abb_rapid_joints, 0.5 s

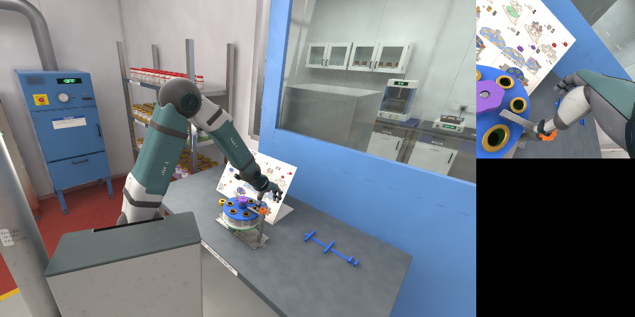R joints 71 16 127 -6 0, 236 -473 180, 3 -9 -100, 32 -94 10, 82, tips 21 -4 124, 22 93 126, 4 93 125. Torso joints 718. Base. Camera -458 -56 729, 85 -33 -40, -34 -94 5
MoveAbsJ [71.4,16.1,127.1,-5.6,0.1], vmax, fine, tool0;
g_MoveTo 82.3;
Set_thumb [20.6,-4.2,123.7];
Set_index [21.6,93.1,125.8];
Set_middle [3.6,93.0,125.3];
Set_torso [717.8];
Set_base [0.0,0.0,0.0];

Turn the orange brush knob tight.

MoveAbsJ [74.3,17.5,125.2,-5.7,0.0], vmax, fine, tool0;
g_MoveTo 73.9;
Set_thumb [14.2,3.8,125.0];
Set_index [21.6,93.3,125.7];
Set_middle [3.7,92.3,125.6];
Set_base [0.1,0.0,0.0];
